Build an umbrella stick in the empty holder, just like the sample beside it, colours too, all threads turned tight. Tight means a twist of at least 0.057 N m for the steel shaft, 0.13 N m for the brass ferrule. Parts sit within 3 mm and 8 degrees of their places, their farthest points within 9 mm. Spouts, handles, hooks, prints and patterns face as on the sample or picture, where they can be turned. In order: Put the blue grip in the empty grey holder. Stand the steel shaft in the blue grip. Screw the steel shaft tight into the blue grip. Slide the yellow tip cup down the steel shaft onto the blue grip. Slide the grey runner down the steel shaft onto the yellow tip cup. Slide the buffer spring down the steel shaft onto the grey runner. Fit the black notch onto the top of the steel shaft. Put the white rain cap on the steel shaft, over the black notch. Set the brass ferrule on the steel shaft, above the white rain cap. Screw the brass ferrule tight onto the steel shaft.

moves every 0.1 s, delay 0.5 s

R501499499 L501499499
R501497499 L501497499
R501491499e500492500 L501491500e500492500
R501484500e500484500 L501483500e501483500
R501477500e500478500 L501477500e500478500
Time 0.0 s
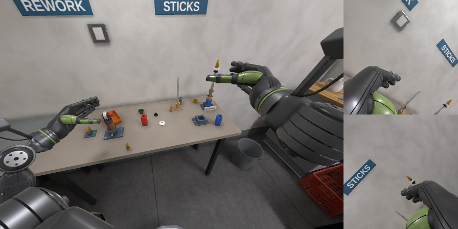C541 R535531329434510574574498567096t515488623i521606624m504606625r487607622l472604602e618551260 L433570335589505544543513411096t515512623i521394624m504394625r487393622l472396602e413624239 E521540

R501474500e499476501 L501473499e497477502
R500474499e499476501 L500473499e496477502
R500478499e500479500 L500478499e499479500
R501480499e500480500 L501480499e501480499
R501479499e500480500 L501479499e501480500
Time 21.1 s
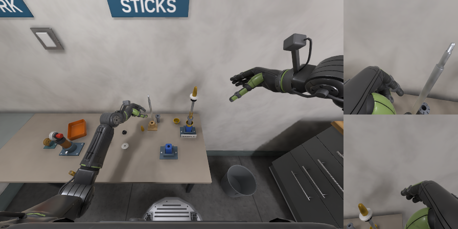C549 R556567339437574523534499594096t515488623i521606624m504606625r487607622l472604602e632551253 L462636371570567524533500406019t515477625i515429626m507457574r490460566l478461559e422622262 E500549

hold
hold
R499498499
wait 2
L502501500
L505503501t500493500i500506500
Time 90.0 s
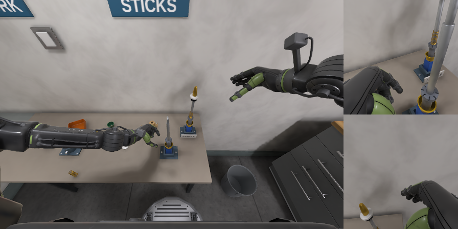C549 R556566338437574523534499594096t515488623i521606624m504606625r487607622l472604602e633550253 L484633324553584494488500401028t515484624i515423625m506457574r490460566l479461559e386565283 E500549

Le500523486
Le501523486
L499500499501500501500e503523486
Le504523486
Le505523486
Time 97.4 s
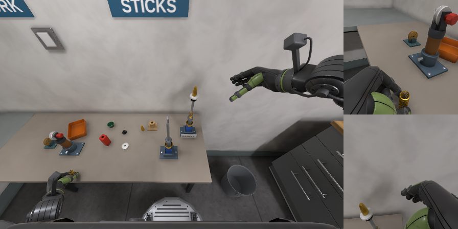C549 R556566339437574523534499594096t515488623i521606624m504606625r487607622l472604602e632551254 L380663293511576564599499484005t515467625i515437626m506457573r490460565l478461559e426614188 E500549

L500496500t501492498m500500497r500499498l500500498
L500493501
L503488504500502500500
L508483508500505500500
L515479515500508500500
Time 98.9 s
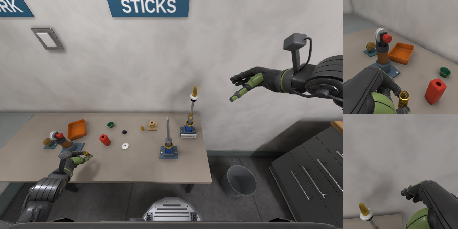C549 R556567339437574523534499594096t515488623i521606624m504606625r487607622l472604602e632551253 L404642313534576555586499448004t515466625i515437626m507457567r490459560l479460554e406610197 E500549

L541470520500518499500
L542469518500518499500
L542469515500518500500
L542469512500518500500
L543467510500518499500
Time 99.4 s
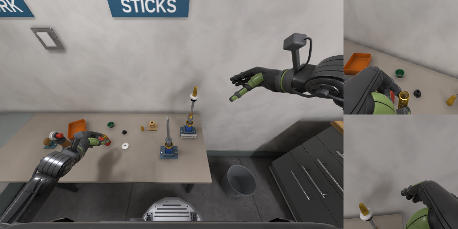C549 R556567339437574523534499594096t515488623i521606624m504606625r487607622l472604602e632550253 L426628326551576540563500422004t515466625i515437626m507457567r490459560l479460554e390606217 E500549

L543466507501517499500
L543466504501517499500
L543465500500517499500
L542465498500516500500
L541465495500516500500
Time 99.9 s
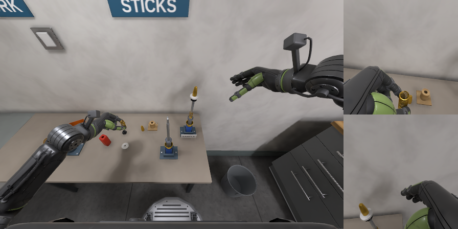C549 R556567339437574523534499594096t515488623i521606624m504606625r487607622l472604602e632550253 L450611333561576520532499405004t515466625i515437626m507457567r490459560l479460554e385603242 E500549

L540465493500515499500
L535468492500513499500
L530472491500511500500
L520481493500508500500
L512487495501505499500
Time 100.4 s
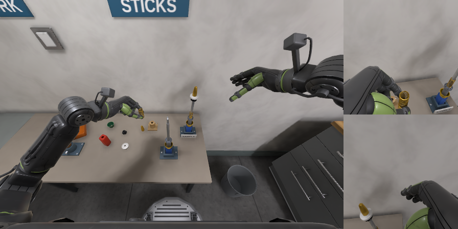C549 R556567339437574523534499594096t515488623i521606624m504606625r487607622l472604602e632550253 L474592332564577500500500400004t515466625i515437626m507457567r490459560l479460554e393600268 E500549

L505493496
hold
hold
hold
hold
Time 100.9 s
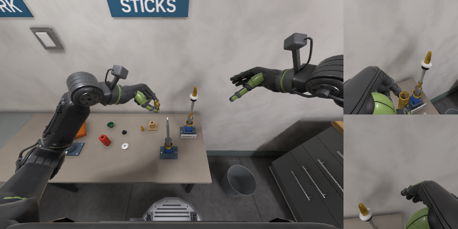C549 R556567338437574523534499594096t515488623i521606624m504606625r487607622l472604602e632550253 L488580328563577489482500402004t515466625i515437626m507457567r490459560l479460554e402596283 E500549

hold
hold
L499499498t502493499m500499499r499499499
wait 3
L502499496
L506499493
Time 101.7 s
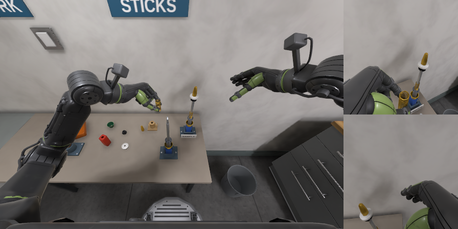C549 R556567338437574523534499594096t515488623i521606624m504606625r487607622l472604602e632550253 L488580328563577489482501402004t515466625i515437626m507456567r490459560l479460554e402596283 E500549

L512499490500500501500
L516499487
L514501488
L509502491
L504504495
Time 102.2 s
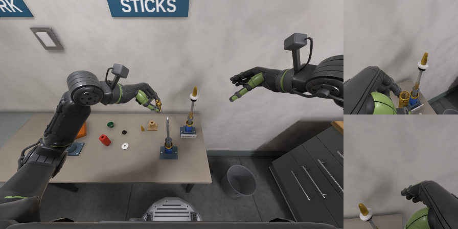C549 R556567338437574523534499594096t515488623i521606624m504606625r487607622l472604602e632550253 L489580327563577489482501402005t516466625i515438626m507456566r490458559l479460554e403596284 E500549

L501506498
L499508499t500493498
L499510499
L499513499
L499514499
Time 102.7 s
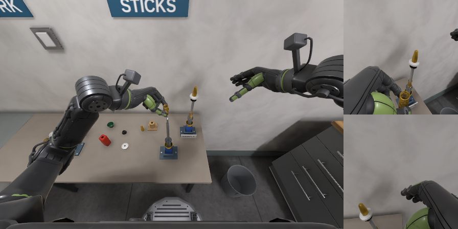C549 R556567338437574523534499594096t515488623i521606624m504606625r487607622l472604602e632550253 L496581322562577489482501402005t516466625i515438626m507456566r490458559l479460554e407597286 E500549

L498513499
L498513498
L499511498
L499509499
L499506499
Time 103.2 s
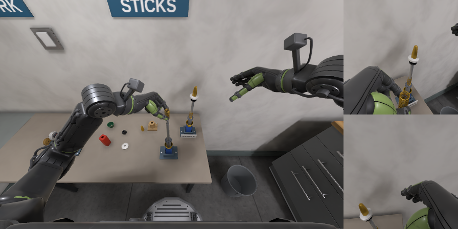C549 R556567338437574523534499594096t515488623i521606624m504606625r487607622l472604602e632550253 L496587322563577489482501402005t515466625i515438626m507456566r490458559l479460554e406601282 E500549

L499503499
L499501499
hold
hold
hold
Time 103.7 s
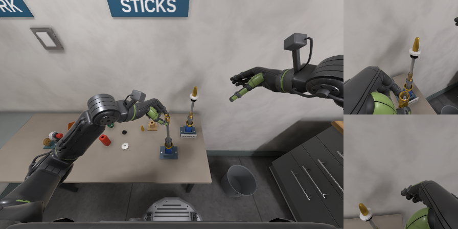C549 R556567338437574523534499594096t515488623i521606624m504606625r487607622l472604602e632550253 L496593322563577489482501402005t515466625i515438626m507456566r490458559l479460554e405604278 E500549

L499505499
L499512499
L499523499
L499531499
L499536499
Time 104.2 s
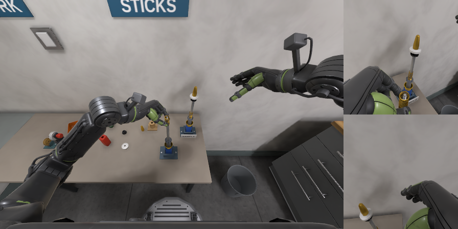C549 R556567338437574523534499594096t515488623i521606624m504606625r487607622l472604602e632550253 L496594322563577489482501402005t515466625i515438626m507456566r490458559l479460554e404604277 E500549

L499537499
L499536499
L499533498
L499525498
L499517499
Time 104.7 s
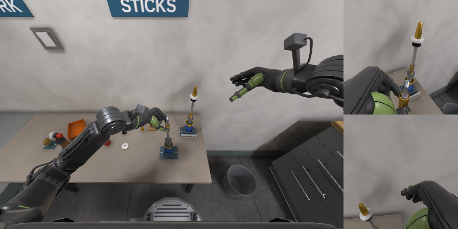C549 R556567338437574523534499594096t515488623i521606624m504606625r487607622l472604602e632550253 L496608322563577489482501402005t515466625i515438626m507456566r490458559l479460554e403609268 E500549

L499509500
L499504499
Lt499493498i501508498
hold
hold
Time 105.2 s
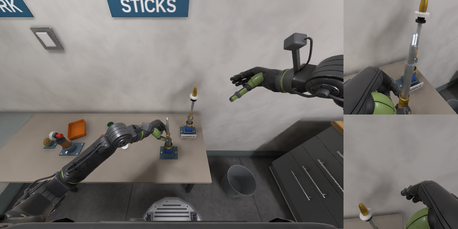C549 R556567339437574523534499594096t515488623i521606624m504606625r487607622l472604602e632550253 L497624322563577489482501402005t515466625i515438626m507456566r490458559l479460554e402613260 E500549

Lt500496499i500504499
Lt501500500i500499500
Lt501502500i500498500
Lt500504500i500496500
Lt500508500i500495500m500500502r500500502l500500501
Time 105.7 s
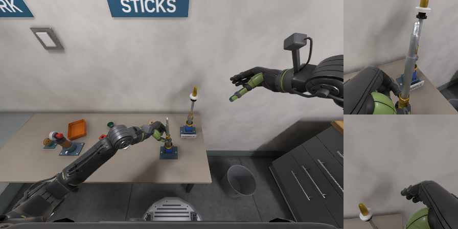C549 R556567339437574523534499594096t515488623i521606624m504606625r487607622l472604602e632550253 L497625322563577489482501402004t515466625i515438626m507456566r490458559l479460554e402614259 E500549

Lt500506500m500502504r500500503l500500502
Lt500503500i500500499m500501504r500499503
Lt500500499m500501504r500500502l500500502
Lt500499499i500502500m500501503r500500502
Lm500500502r500500502l500500502
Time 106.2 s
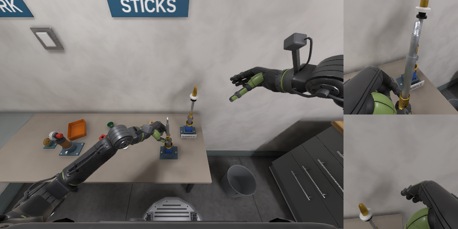C549 R556567339437574523534499594096t515488623i521606624m504606625r487607622l472604602e632550253 L497625322563577489482501402011t515471625i515434626m507456566r490458559l478460554e402614259 E500549

Lm500500502r500500502
hold
Lm499499502r500501501l501500501
Lt500501500i500498500
Lt500509502i499489502
Lt500523502i499475501
Lt500533500i500469499r500501501l500501501
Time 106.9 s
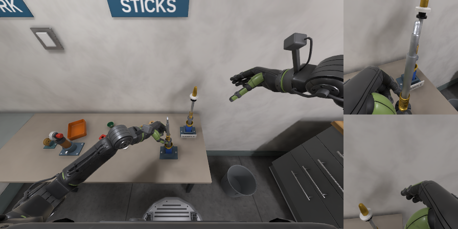C549 R556567339437574523534499594096t515488623i521606624m504606625r487607622l472604602e632550253 L497625322563577489482501402012t515473624i515433626m507457573r490458564l478460558e402614259 E500549

Lt500531497i500472496
hold
hold
hold
hold
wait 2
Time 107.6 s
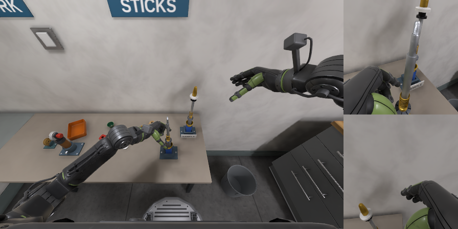C549 R556567339437574523534499594096t515488623i521606624m504606625r487607622l472604602e632550253 L497625322563577489482501402065t515507625i515398625m506456574r490460566l478461559e402614259 E500549

L497498500t500495502i500510502
L494497501t500488501i500518498
L488494502t500489501
L483492503501500501500t500488500i500513489
L477491504501498501500i501512484
L473492505500496501500i501511487
L472497506500492502500t500494494i501503493
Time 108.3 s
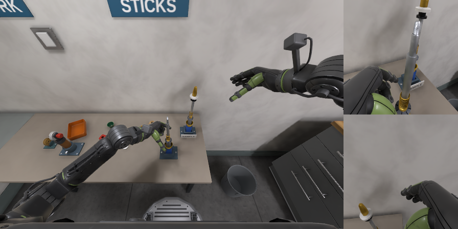C549 R556567339437574523534499594096t515488623i521606624m504606625r487607622l472604602e632550253 L496625322563577489482501402067t515510624i515400625m506456574r490460566l478461559e401613259 E500549

L473502507500489503500t501489486i501502498
L476508507500486503500t500489484i500501500
L478512508500483503500t500491487
L479514508500483504500t499502503i500503500m500500499
L479514508500483505500t500502502i500501500m501500500
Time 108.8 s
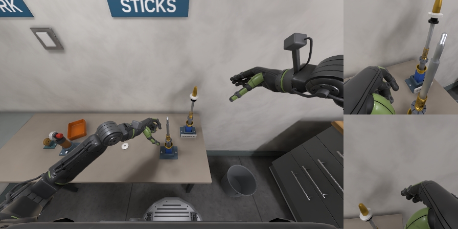C549 R556567339437574523534499594096t515488623i521606624m504606625r487607622l472604602e632550253 L485621325562578492487501401041t515496624i516424608m506456574r490460566l478461559e394608256 E500549

L478514508499483504500t500498498
L478514508499483504500i500499500m500500501
L478514508499483504500
L479514508499483504500t500499498e510508497
L479513508498483504500
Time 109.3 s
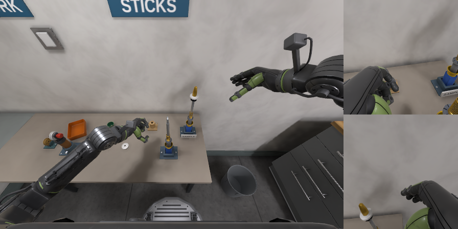C549 R556567339437574523534499594096t515488623i521606624m504606625r487607622l472604602e632550253 L472627331557582510516501401028t516485611i516426608m506456574r490460566l478461559e395611249 E500549

L479514508498483504500
L478514508498483504500
L479513508498483503500
L479513509497483503500
L479514509497483503500
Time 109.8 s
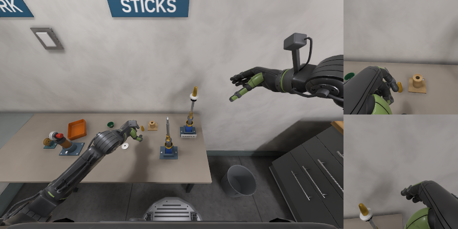C549 R556567339437574523534499594096t515488623i521606624m504606625r487607622l472604602e632550253 L459636337545586524547500412025t516481607i516425608m506456574r490460566l478461559e400616247 E500549

L479514509497483503500
L479513509497483503500e512504511
L478513509497483502500
L478514509497483502500
L479514510496483502500
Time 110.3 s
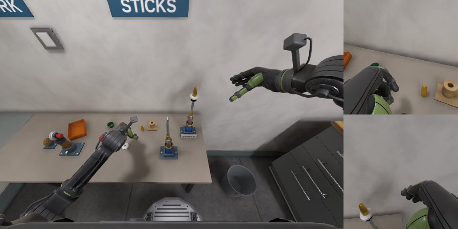C549 R556567339437574523534499594096t515488623i521606624m504606625r487607622l472604602e632550253 L447644342531590532573499432025t516481606i516425608m506456574r490460566l478461559e408621248 E500549

L479513510496483502500
L481511508497485501500
L484510506497487501500
L488507505498491501500
L492504503499494501500
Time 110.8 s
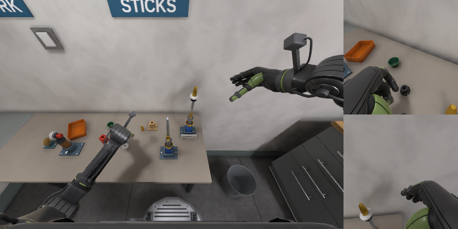C549 R556567339437574523534499594096t515488623i521606624m504606625r487607622l472604602e632550253 L435652348516593534591499459025t516481606i516425608m506456574r490460566l478461559e415623254 E500549

hold
hold
L499499499
hold
hold
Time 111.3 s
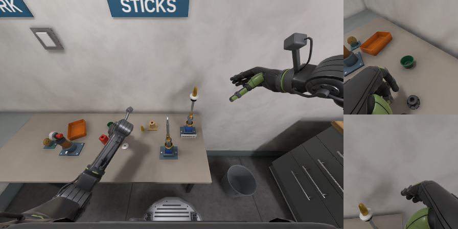C549 R556567338437574523534499594096t515488623i521606624m504606625r487607622l472604602e632550253 L427658352507595531598499481025t516481606i516425608m506456574r490460566l478461559e421623260 E500549

hold
L500502502500499500500
L500506505500498499500
L501510509500497499500
L501514510500495500500
L502514508500496500500
L501513505500498500500e504498507
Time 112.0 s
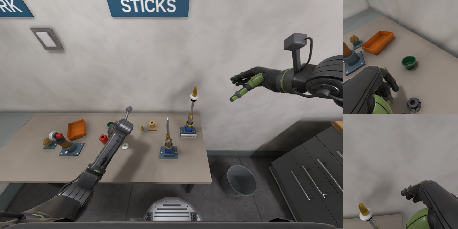C549 R556567338437574523534499594096t515488623i521606624m504606625r487607622l472604602e632550253 L426659353506595531599500483025t516481606i516425608m506456574r490460566l478461559e421622261 E500549

L500510502
L498507499
L499505498
L500502499
hold
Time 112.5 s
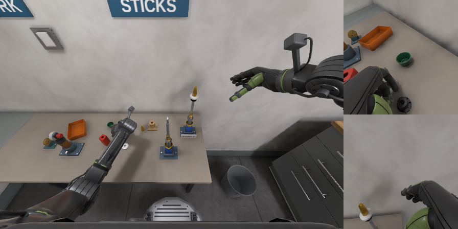C549 R556567338437574523534499594096t515488623i521606624m504606625r487607622l472604602e632550253 L427665357504595531599499489025t516481606i516425608m506456574r490460566l478461559e426622266 E500549

Lt501496500i501505500
hold
Lt501496500i500505500
Li500505500
Li500505500
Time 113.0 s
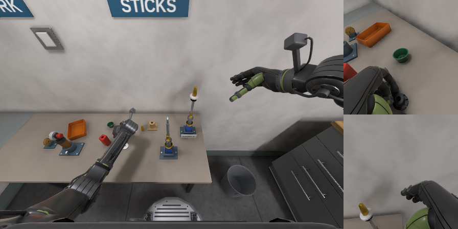C549 R556567338437574523534499594096t515488623i521606624m504606625r487607622l472604602e632550253 L427668358504595531599499489025t516481606i516425608m506456574r490460566l478461559e426622266 E500549

Lt500497500i501505500
Lt500496500i501505500
Lt500496500i501505500
Lt499500500i500501499
Lt500498499i500503498m500500497r500500498l501500498
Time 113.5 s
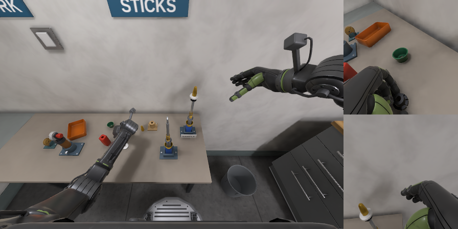C549 R556567338437574523534499594096t515488623i521606624m504606625r487607622l472604602e632550253 L427668358504595531599499489017t517477606i517433608m506456574r490460566l478461559e426622266 E500549

Lt500497499r500500497
Lt500496499i500504499m500500497l501499497
Lm500500497r500500497
Lm500500497r500500497l501500498
Li501505498m500500497l500500498
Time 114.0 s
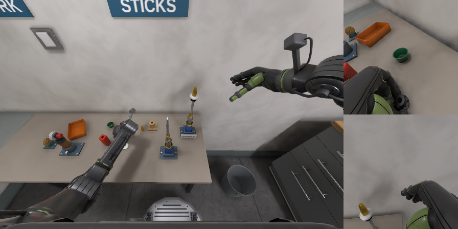C549 R556567338437574523534499594096t515488623i521606624m504606625r487607622l472604602e632550253 L427668358504595531599499489014t517475606i518435608m506456574r490460566l478461559e426622266 E500549

Lt499498499m500500497r500500497l500500498
Le490494505
L499500500500500499500m500500497r500499498l500499498e480489509
Le478487511
Le479486511
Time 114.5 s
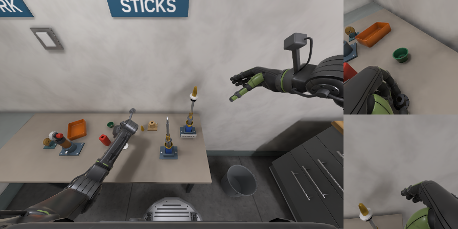C549 R556567339437574523534499594096t515488623i521606624m504606625r487607622l472604602e632550253 L427668358504595531599499489013t518474607i517434608m506456569r490460561l479460555e426622266 E500549

Lm500499499r500499499l500499499e481484512
L499500499500499500500e482483513
Le484483513
Le486483513
Le488482513
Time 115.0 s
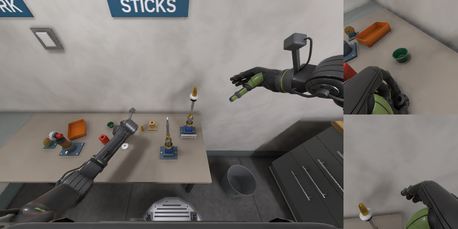C549 R556567338437574523534499594096t515488623i521606624m504606625r487607622l472604602e632550253 L428668358505595531599499489013t518474607i518434608m506456565r490459558l478459553e417617270 E500549

Le489481513
L499499500500500499500
L499498500e496493504
L500495499t499499499
L501491499i501504499m500500501
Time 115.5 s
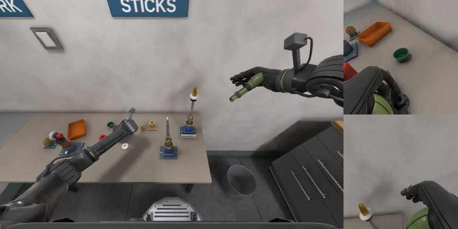C549 R556567338437574523534499594096t515488623i521606624m504606625r487607622l472604602e632550253 L427668358504595531599499490014t518474607i518434608m506455564r490458558l478458552e410609276 E500549

L505486497500501500500t499500499m500500502r500500501l501501501
L510480494500502500500r500500502l501501502
L516473490500503500500m500501502
L522467485500505500500i500503499
L526463481500506500500
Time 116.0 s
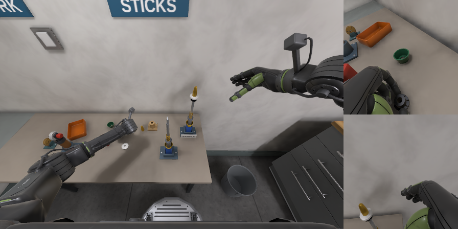C549 R556567338437574523534499594096t515488623i521606624m504606625r487607622l472604602e632550253 L428667357505595531599498490014t517474607i518435608m506455565r490458558l478458552e406603279 E500549

L527462479500506500500e496493503
L528461477500506500500t500498499e498493506
L527461475500506499500t500497498i500504498e501495506
L525464477500505499500m500499499r500500499l500500499e499485513
L522467480500504499500i501505498m500499498r500499498e494461527
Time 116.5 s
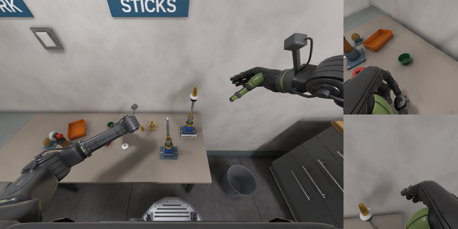C549 R556567338437574523534499594096t515488623i521606624m504606625r487607622l472604602e632550253 L437652351507595531598499482014t517475607i518435608m506456567r490458560l479459554e403601279 E500549

L518470481500504499500i501505498e492446532
L519467479499504499500l500499499e499439533
L524464477499505499500m500500499e509439532
L527461476499505499500e515441529
L528460476499505499500e523443525
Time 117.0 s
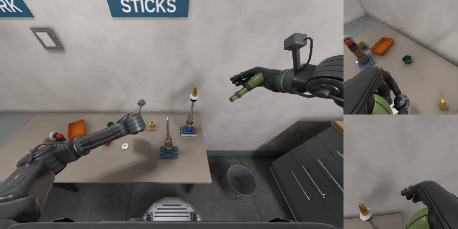C549 R556567338437574523534499594096t515488623i521606624m504606625r487607622l472604602e632550253 L452632339511595531596498472014t517474606i517434608m506456566r490458559l479459553e401592286 E500549

L530459479499506499500e527448521
L532459481499507499500e529452516
L534461485499507499500e534459512
L536462490499506499500e533465510
L534467493499505500500e531471507
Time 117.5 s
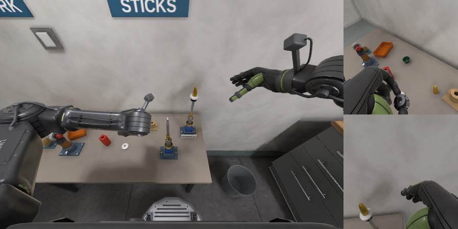C549 R556567338437574523534499594096t515488623i521606624m504606625r487607622l472604602e632550253 L464612326514594530593498463014t517474606i518434608m506455565r490457558l478458552e406560302 E500549

L531470495500505500500t500499499i501504499e528469503
L523479496500504499500m500500501r500501501l501501501e522470498
L514486498501503499500m500501502e513475496
L506493499m500501503r500501502l500501502e507485497
L501497500
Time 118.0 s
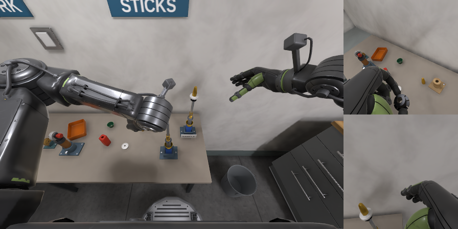C549 R556567338437574523534499594096t515488623i521606624m504606625r487607622l472604602e632550253 L482592319517595527588498452014t517474606i518434608m506455565r490457558l478458552e423538308 E500549

hold
hold
hold
hold
L503499501e505497500
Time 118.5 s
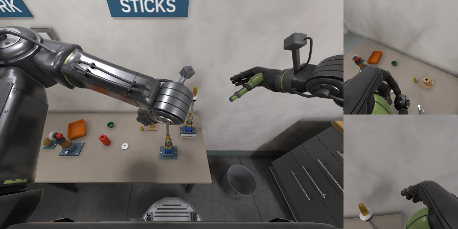C549 R555567338437574523534499594096t515488623i521606624m504606625r487607622l472604602e632550253 L490586318518595527586498448013t517474607i518435608m506456567r490459559l479460554e430528307 E500549

L507500504500501501500e510492499
L510501506500501502500e515488498
L512502507500501502500e517487497
L509503505500501502500e515488497
L504505502e509492498
L500506500
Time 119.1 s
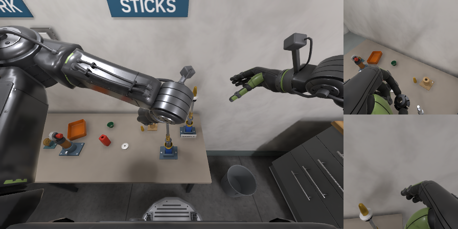C549 R556567338437574523534499594096t515488623i521606624m504606625r487607622l472604602e632551253 L491586319518595527585498448013t517474607i518435608m506456568r490459560l478460554e432526307 E500549

L499507499
L499510499
L499512499
L499512499
L499513499e500519507
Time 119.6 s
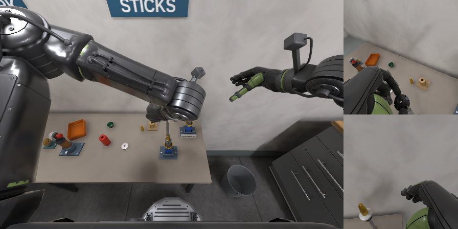C549 R555567338437574523534499594096t515488623i521606624m504606625r487607622l472604602e632550253 L496588322515595526585501447013t517474607i518435608m506456568r490459560l478460554e438521306 E500549

L499511499e498525508
L498509499e499521506
L499506499e501511503
L499502499e500507502
Le500504501
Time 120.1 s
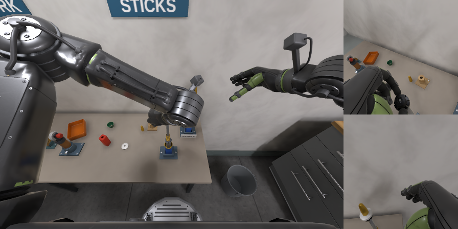C549 R555567338437574523534499594096t515488623i521606624m504606625r487607622l472604602e632550253 L496595322515595526585501447013t517474607i518435608m506456568r490459560l478460554e439527308 E500549

hold
hold
Lt500500499i500502499
Lt501500500i500501500
Lt500502500i500498500
